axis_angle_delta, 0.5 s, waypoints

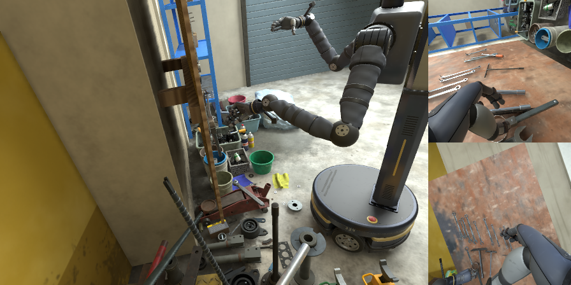R 532 -108 1137, -12 93 -34, 87 27 42, 96, tips 15 -12 123, 21 106 124, 4 106 125, -13 107 122, -28 104 102. L 568 438 828, 61 62 -50, -71 70 0, 33, tips 15 -23 125, 24 -72 127, 7 -70 126, -10 -40 67, -21 -39 60. Camera -39 1272 1370, 56 -64 -53, -80 -58 -14

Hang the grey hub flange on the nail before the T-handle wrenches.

right position: 0.0 0.0 0.0
left position: 0.0 0.0 0.0; gripper: 9.6; thumb: 0.0 3.5 -0.2; index: -0.3 -3.4 -0.3; middle: -0.3 -3.6 -0.1; ring: -0.2 -6.0 5.5; little: -0.9 -6.4 4.4
